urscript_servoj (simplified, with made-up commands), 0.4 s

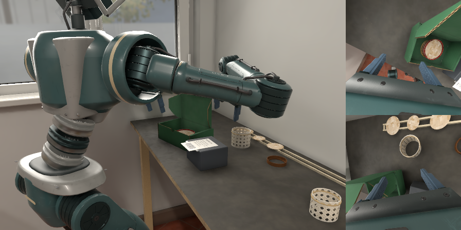R joints 63 60 -61 114 73 -76 64, 487 -230 166, 35 22 -91, -19 -93 -30, 90. L joints 61 37 -63 112 65 -94 56, 449 109 132, 18 -15 -97, -18 -98 12, 90. Torso joints 342. Base. Camera -416 -701 454, 74 61 -29, 63 -78 -2
right: servoj([1.0991, 1.0481, -1.0716, 1.9814, 1.2665, -1.3234, 1.1118])
right: rq_move(46)
left: servoj([1.0574, 0.6413, -1.0965, 1.9541, 1.1324, -1.6330, 0.9756])
left: rq_move(46)
set_torso([0.342])
set_base([0.000, 0.000, 0.0000])

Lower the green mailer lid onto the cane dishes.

right: servoj([1.0981, 1.0493, -1.0718, 1.9826, 1.2656, -1.3220, 1.1125])
left: servoj([1.1048, 0.6826, -1.0069, 1.7149, 1.2464, -1.4999, 0.7271])
set_base([0.000, 0.000, 0.0001])
